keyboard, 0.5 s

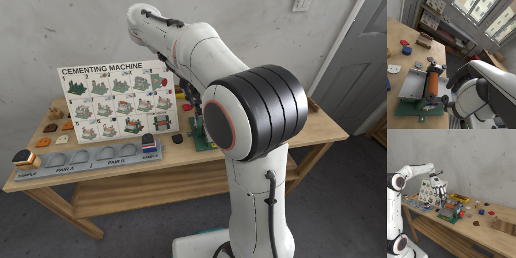R 25 399 521, 8 100 -2, 97 -8 -22, 35, tips 21 37 176, 34 94 178, 9 94 177, -14 59 84, -31 57 76. Base. Head -10 46. Camera 588, 0 72 70, 100 0 0

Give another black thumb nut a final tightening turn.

> a2 r2 w11 q44 j1 thumb 1 1 0 ring 0 -1 5 little 0 0 3
